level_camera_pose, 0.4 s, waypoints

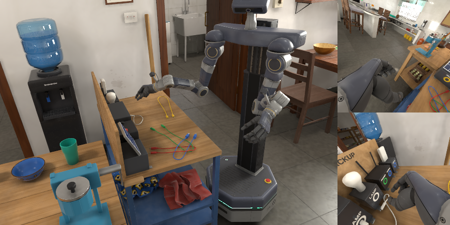R -242 696 1564, -73 60 -33, -42 -1 91, 6, tips 15 31 124, 15 61 127, 7 43 73, -10 41 63, -22 40 58. L 318 666 1038, -82 57 3, 4 0 100, 60, tips 15 -9 125, 21 -84 126, 4 -85 125, -12 -85 122, -28 -87 109. Base. Camera 815, -3 46 89, 100 6 0
R440674641427560467458499591006t500500500i500500500m500500500r500500500l500500500 L580667510418557503504500600060t500500500i500500500m500500500r500500500l500500500 B500500500

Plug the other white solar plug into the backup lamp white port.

R434682639449563442424499565014t500495499i499506499m500500501r499500502l501500502 Li500499500l500500501
